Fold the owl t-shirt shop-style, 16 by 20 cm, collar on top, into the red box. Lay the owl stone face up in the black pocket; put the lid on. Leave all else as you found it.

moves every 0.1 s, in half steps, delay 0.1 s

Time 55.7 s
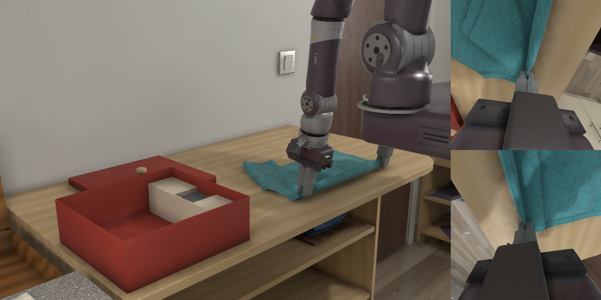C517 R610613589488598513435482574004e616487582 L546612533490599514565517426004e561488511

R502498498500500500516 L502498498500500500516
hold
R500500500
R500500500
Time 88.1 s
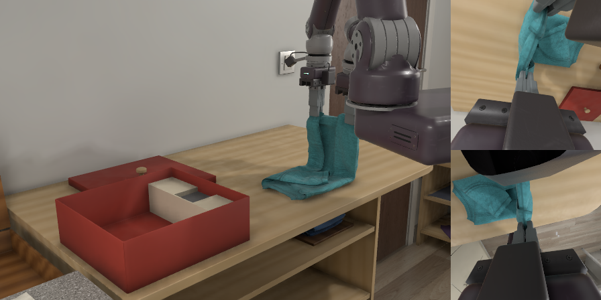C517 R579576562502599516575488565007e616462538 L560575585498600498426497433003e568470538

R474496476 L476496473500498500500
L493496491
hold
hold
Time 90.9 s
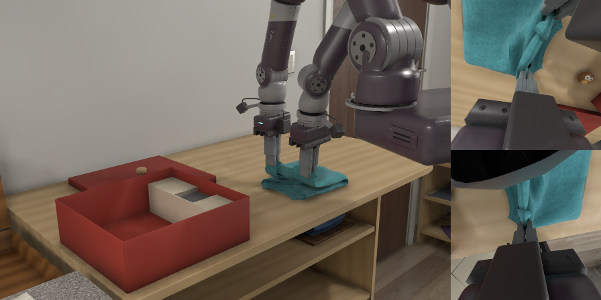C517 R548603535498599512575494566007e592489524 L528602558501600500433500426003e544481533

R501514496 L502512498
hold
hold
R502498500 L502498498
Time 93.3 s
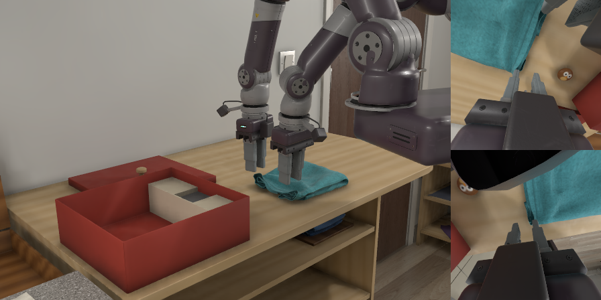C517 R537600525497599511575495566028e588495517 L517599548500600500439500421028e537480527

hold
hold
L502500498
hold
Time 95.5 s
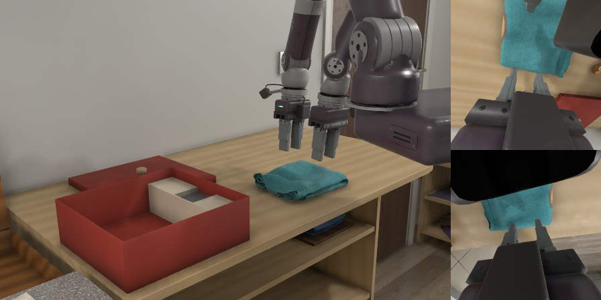C517 R562596551489599503575506566039e602478537 L543596574493600493427490432038e558480541

R549508529493500509500e522496541 L555506526495504505500
R535506519497500505500e516500528 L537504517496502503500
R519504505498500502500 L519502505
R506500499
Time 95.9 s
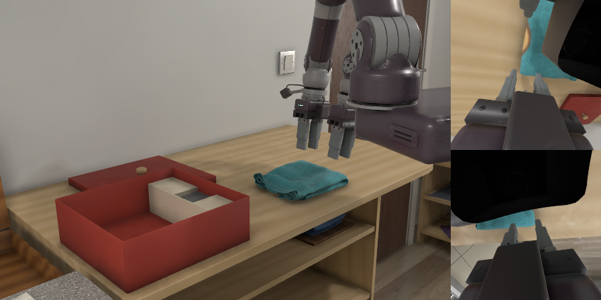C517 R572598557483598497574515565039e607477545 L555597580488599490426484435038e567484546

hold
hold
hold
hold
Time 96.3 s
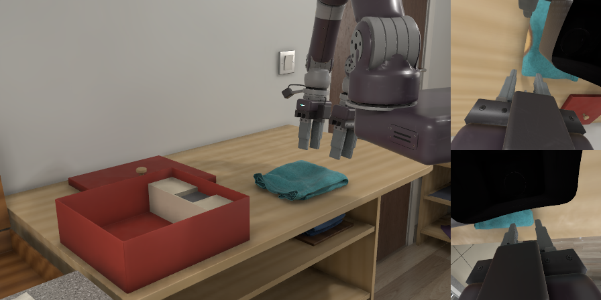C517 R573598557482598497574515565039e607477546 L556597580488599490426485435038e567484546

L500498500
L500500500
hold
hold
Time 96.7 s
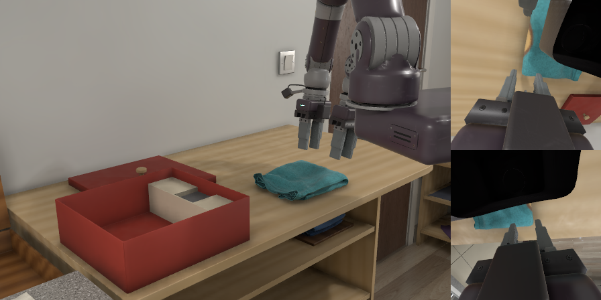C517 R573598557482598497574515565039e607477546 L555597580489599490426485435038e567484546

hold
R502506500 L500506498
R504516499 L497516496
R504526499 L497526494
R502532502 L497532494
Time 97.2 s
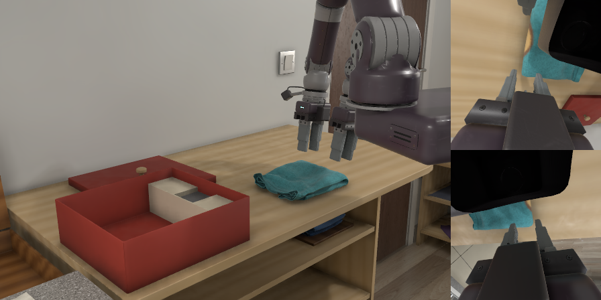C517 R573600557483598497574515565039e607478546 L555599580489599490426485435038e567485547

R502536500 L497534494
R502536500 L499536496
R502534500 L502536498
R502534500 L504534497
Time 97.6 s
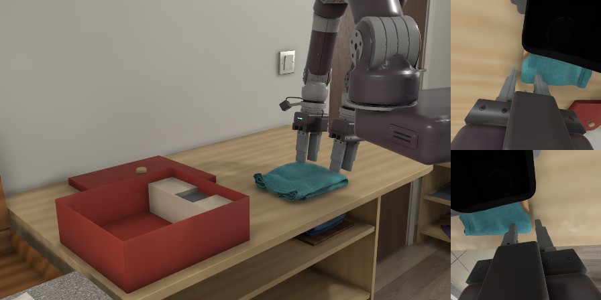C517 R573608557483598497574515565039e605486547 L554607579489599490426485435038e566491549

R502526498 L502526498
R502518498 L502516500
L502508500
hold
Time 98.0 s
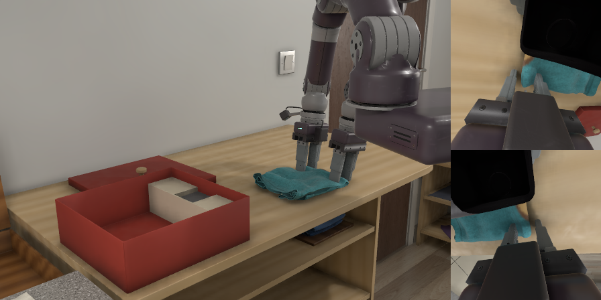C517 R573614558482598497574515565039e605491548 L554613579489599490426485435039e566496551

L502500498
hold
R502500498500500500491 L502500498500500500492
R499500496 L499498496
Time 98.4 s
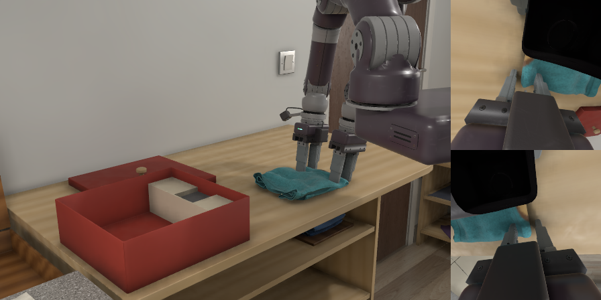C517 R573614558482598497574516565037e605492548 L554613579488599490426484435039e566496551

R497498494500500500493 L497496492500500500486
R495498493 L495498493
R495500493500500500490 L495500493500500500490
R495500493 L495500493500500500490
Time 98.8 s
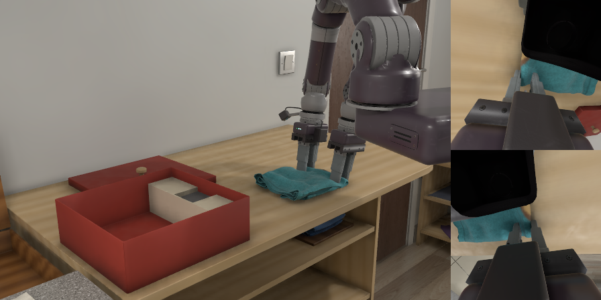C517 R572613557482598497574516565015e604491547 L553613578488599490426484435015e565496551

R495500491500500500494 L493500491500500500494
R495502491 L493502491
L495502493
R499502496
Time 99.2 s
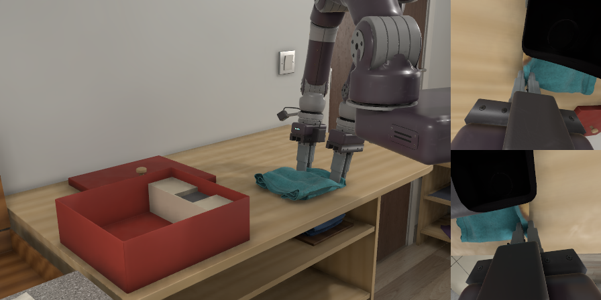C517 R571613556482598497575516565011e603491546 L552613577488599490426484435010e564495551

R499502496500498498497
hold
R501504496500500500495 L499502496500500500495
L499502496500500500495
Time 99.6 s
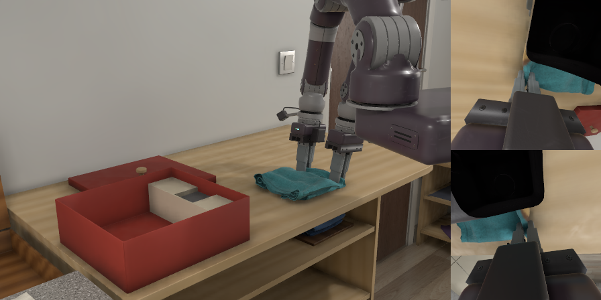C517 R571613555483598497574515565008e602491546 L552613577488599490426484435010e564495550

L499502496500500500495
hold
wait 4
R502498498 L501498496
R502488498e496490503 L501488496e499490496
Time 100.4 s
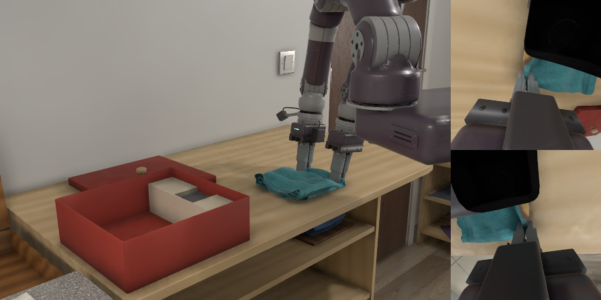C517 R571613555482598497574516565008e603491546 L552613577488599490426485435008e564495550

R502474498e496476503 L499474496e500476498
R502460498e498462500 L500458498e500462498
R502450498e500452500 L502448498e500452498
R502448498e500452500 L502448500e500452498
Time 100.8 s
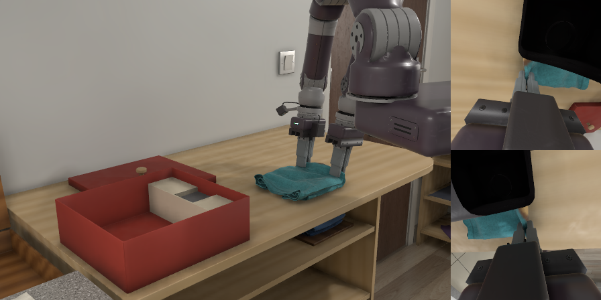C517 R571608555482598497574515565008e603486546 L551607577488599490426484435007e564490550

R504454497e500456502 L502454500e500458500
R504458497e500460502 L502458500e500462500
R502462500e498464502 L502462500e500464502
R502460500e498462502 L502460498e500460502
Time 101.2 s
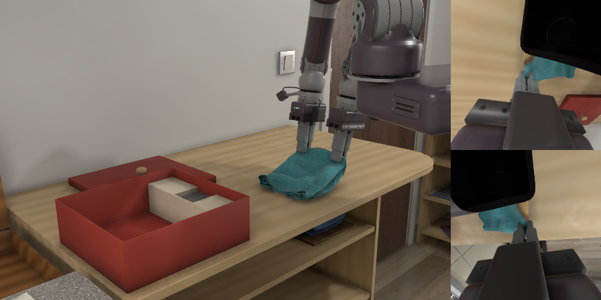C517 R571598555482598497574515565008e603476546 L551597577488599490426484435007e564480549

R502456498e500458502 L502456498e500458500
R502458498e500460500 L502458498e500460500
R504462497e500464502 L502460498e500464502
R504462499e500464502 L502462500e500464502
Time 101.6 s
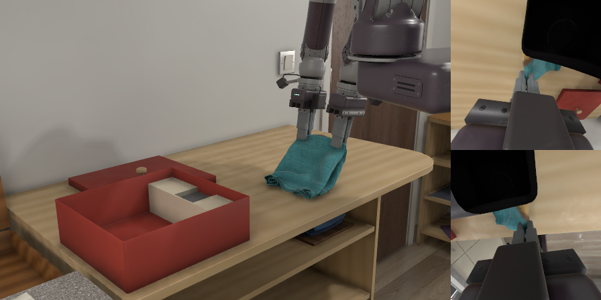C517 R571589555482598497574515565008e603467546 L551589577488599490426485435007e564471549

R502462500e500464502 L502462500e500464502
R502470498e498472502 L502468500e499470504
R502482498e496484503 L502482498e499482504
hold
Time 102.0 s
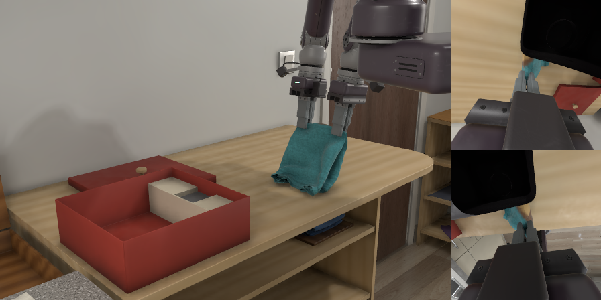C517 R571582555482598497574515565008e603460546 L551581577488599490426484435007e564464550

hold
Re500500502 Le500500500
hold
hold
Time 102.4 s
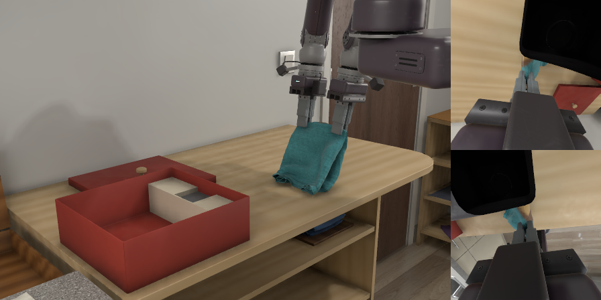C517 R571581555483598497574515565008e602459546 L551581577488599490426484435007e564463550

hold
R502486498 L502486500
R502474498500500498500 L502472500502500500500
R502460498502500498500 L502458498504500497500
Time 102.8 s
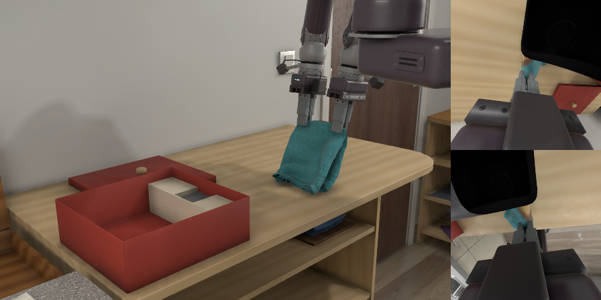C517 R570579555482598497574515565008e602458546 L551579577488599490426485435007e564462550

R502452498502500498500 L500450498
R500448502502498498500 L498446500502498498500
R503448508503492495500 L499446504504492497500
R509452517503486495500 L499450508504486497500
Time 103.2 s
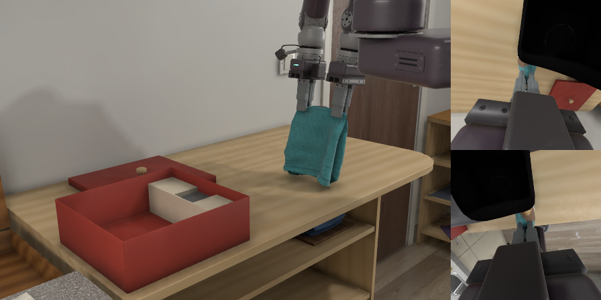C517 R570569556484599498574513566008e603449545 L551569577491599492426488434007e564454546

R512456526504480497500 L498454512504480497500
R515458532504478497500 L498458514501476496500
R513460534503476495500 L498458514501476496500
R513462534503474495500 L498460514504476497500
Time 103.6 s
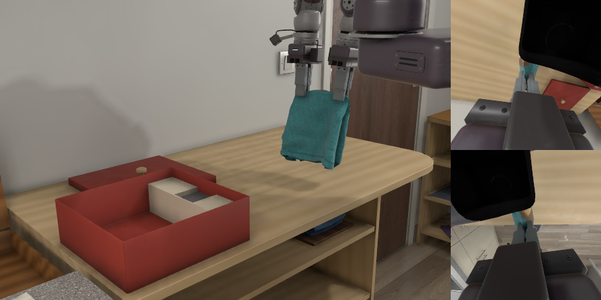C517 R572560562487599498563509577008e607441547 L550559580494600493437491423007e563447543

R511462535504472497500 L498462512504474497500
R512464537504472499500 L498464512502470498500
R512468537504470499500 L498468510502470498500
R512470537504470497500 L500470510502470498500
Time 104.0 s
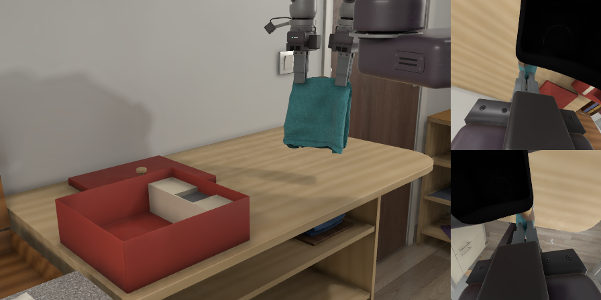C517 R574552570489599498546507589008e612437549 L549551583498600495454494411007e562443541

R510470539504470497500 L500470512502470498500
R508472537504470499500 L500472510502470498500
R507474535504470499500 L501474508502470498500
R508476537504472499500 L501476508504470497500
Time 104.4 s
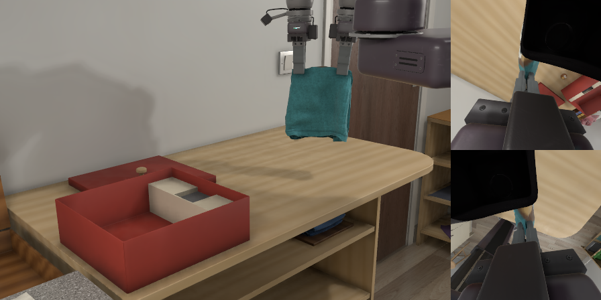C517 R576546579490600498525504597008e616435552 L549546586501600496474496403007e561441539

R507480535502472500500 L503480508504470497500
R505482536502470500500 L505482505502470498500
R503484536504470499500 L505482505502470498500
R505484536504470499500 L503482506502470498500
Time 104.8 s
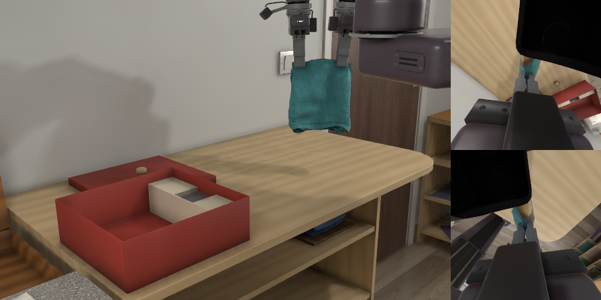C517 R577542587491600498503503600008e619435555 L549541588503600498497499400007e561439538

R505484534504470501500 L503484506502472498500
R504486526502478502500 L505486503502478500500
R502490516502486500500 L504488501502484500500
R503494508502492500500
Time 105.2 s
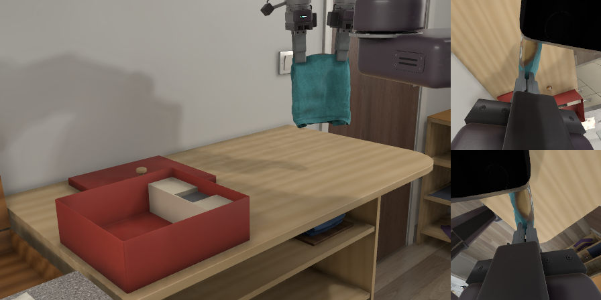C517 R578540594491600498484501599008e620436558 L549539589505600501515500401007e561438537

hold
R502498498 L502500498500498500500
hold
hold
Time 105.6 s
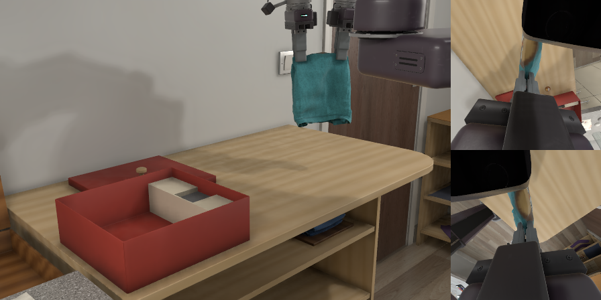C517 R578539594491600498482500598008e620436558 L549538589505600501518500402007e561437536

hold
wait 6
B500505504
B499513511
L497498496 B497523518
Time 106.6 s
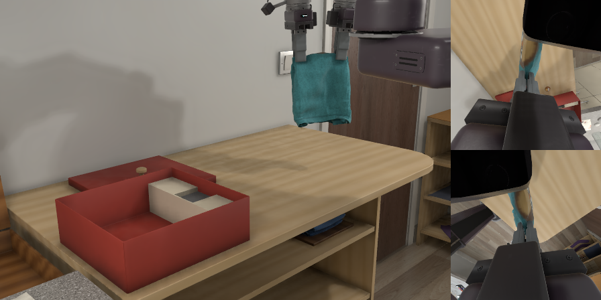C517 R577539594491600498482500598008e619436558 L549538589505600501518500402007e560437536

B496532525
B495540532
B494548539
B492554544
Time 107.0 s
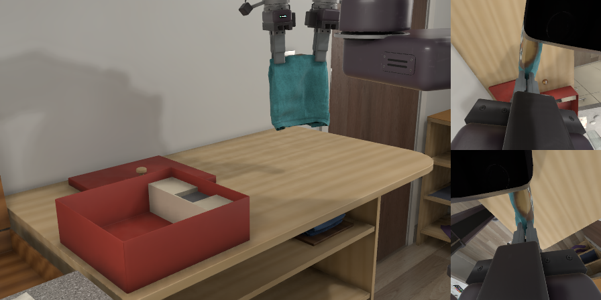C517 R558539584491600498475500597007e603436551 L530538577505600501525500403007e545437525

R502498498 B491559548
B491562550
B491564552
B490565553
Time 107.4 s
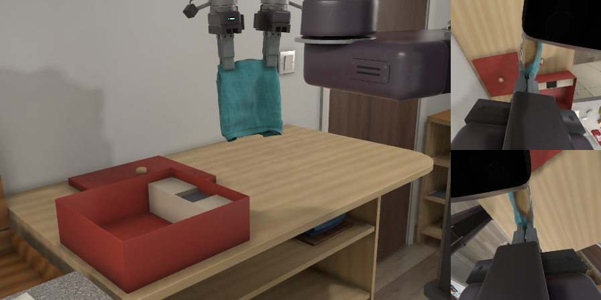C517 R523539562492600496462500592007e572436535 L496538550505600502539500408007e519437501

B490565553
B491562551
B492559548
B492554544
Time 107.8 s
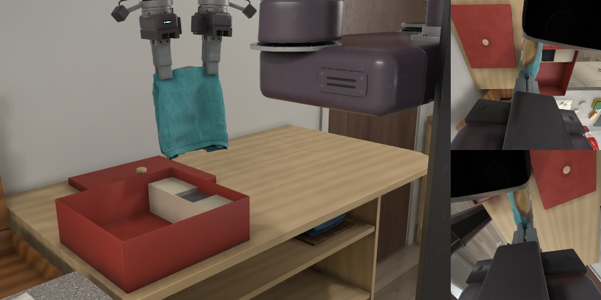C517 R488539530493600495448500585007e541436512 L463538515505600503553500415007e494437470

B493548539
B494541534
B496533527
B497524519
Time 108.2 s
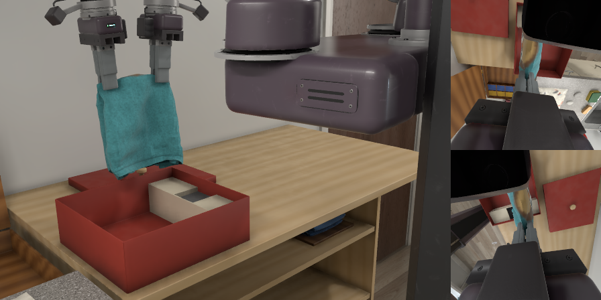C517 R465539503494600495438500578007e520436492 L442538484504600504563500422006e478437444

B499514512
hold
hold
hold
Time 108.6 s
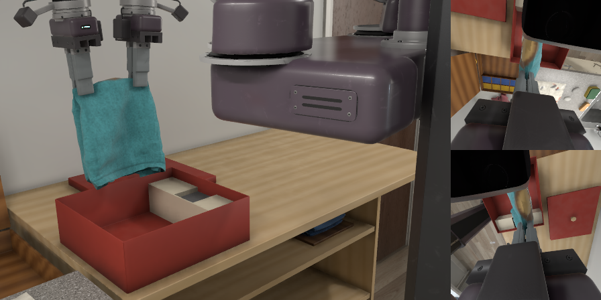C517 R458539493494600495435500576007e513436484 L436538474504600504566500425006e473437435

hold
hold
hold
hold
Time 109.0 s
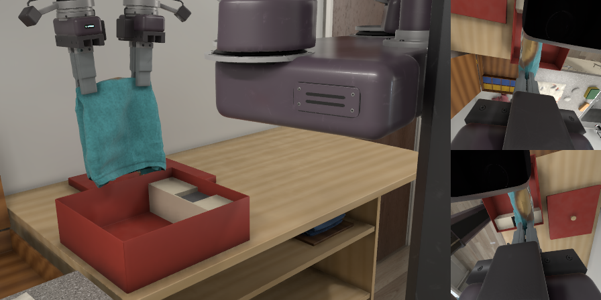C517 R459539494493600494435500576007e513436484 L437538475504600503566500425006e473437435

hold
hold
hold
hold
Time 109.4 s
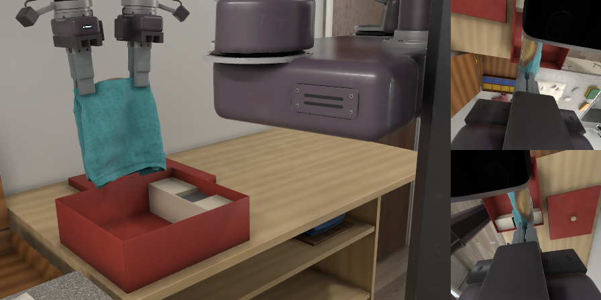C517 R458539494494600494435500576007e513436484 L437538475504600504566500425006e473437435

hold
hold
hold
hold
